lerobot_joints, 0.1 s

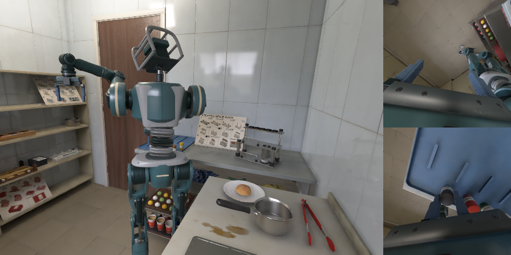R joints 69 5 -92 70 71 -80 62, 473 28 58, 1 0 -100, 8 -100 0, 31. L joints 110 0 58 122 55 104 47, 154 472 425, 0 0 -100, 0 -100 0, 110. Torso joints 479. Base. Camera -1030 92 519, 94 -25 -22, -25 -97 3
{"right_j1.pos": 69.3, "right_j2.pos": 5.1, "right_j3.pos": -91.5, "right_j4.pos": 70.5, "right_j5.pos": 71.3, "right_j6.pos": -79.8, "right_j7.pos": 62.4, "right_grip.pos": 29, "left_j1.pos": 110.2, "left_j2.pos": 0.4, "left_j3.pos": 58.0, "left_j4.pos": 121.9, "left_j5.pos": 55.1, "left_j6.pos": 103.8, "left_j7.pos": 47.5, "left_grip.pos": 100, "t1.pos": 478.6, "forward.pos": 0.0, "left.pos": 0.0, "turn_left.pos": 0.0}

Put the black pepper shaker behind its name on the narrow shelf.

{"right_j1.pos": 69.4, "right_j2.pos": 5.2, "right_j3.pos": -91.5, "right_j4.pos": 70.5, "right_j5.pos": 71.3, "right_j6.pos": -79.8, "right_j7.pos": 62.4, "right_grip.pos": 1, "left_j1.pos": 110.2, "left_j2.pos": 0.4, "left_j3.pos": 57.9, "left_j4.pos": 121.9, "left_j5.pos": 55.1, "left_j6.pos": 103.8, "left_j7.pos": 47.5, "left_grip.pos": 100, "t1.pos": 478.7, "forward.pos": -0.1, "left.pos": 0.1, "turn_left.pos": 0.0}
